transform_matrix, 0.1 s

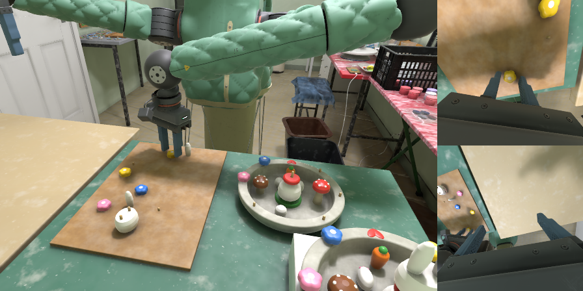R 755 -302 296, 0 0 -100, 0 -100 0, 110. L 626 4 32, 0 0 -100, -39 -92 0, 38. Camera 1185 274 406, -83 -21 -51, -25 97 1
right matrix: 1.000 0.000 -0.002 0.755 0.000 -1.000 -0.001 -0.302 -0.002 0.001 -1.000 0.296; gripper: 0.110
left matrix: 0.921 -0.389 0.003 0.626 -0.389 -0.921 0.000 0.004 0.003 -0.001 -1.000 0.032; gripper: 0.038

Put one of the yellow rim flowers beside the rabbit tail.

right matrix: 1.000 0.000 -0.001 0.755 0.000 -1.000 -0.001 -0.302 -0.001 0.001 -1.000 0.296
left matrix: 0.921 -0.389 0.004 0.626 -0.389 -0.921 -0.001 0.004 0.004 -0.001 -1.000 0.025
